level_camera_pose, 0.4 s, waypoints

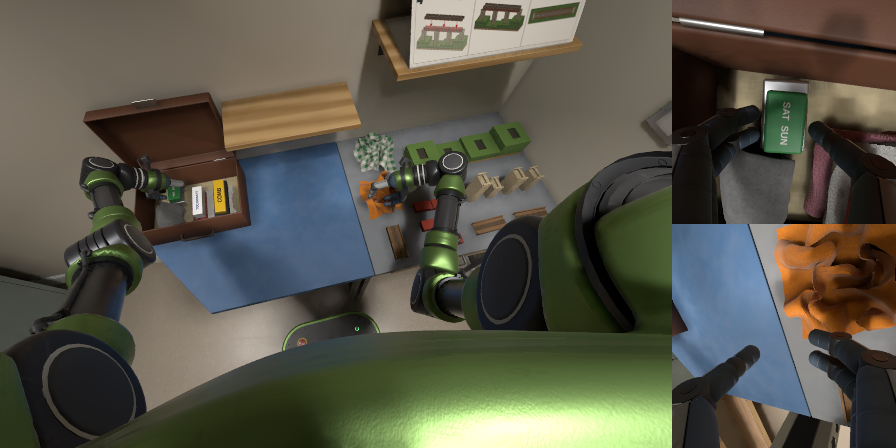R 142 777 442, -50 87 1, 87 50 -2, 46, tips 0 -32 145, 12 31 147, -12 31 147. L -558 816 487, -7 96 27, 97 -1 26, 46, tips 0 32 146, 12 -31 146, -12 -31 146. Base. Camera 879, 0 91 41, 100 0 0
R536694361450587501587550498046t500500500i500500500m500500500 L360704372493596527597499526046t500500500i500500500m500500500 B500500500

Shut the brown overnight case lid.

R536693361450587501587550498047t500501500i500499500 L361691371
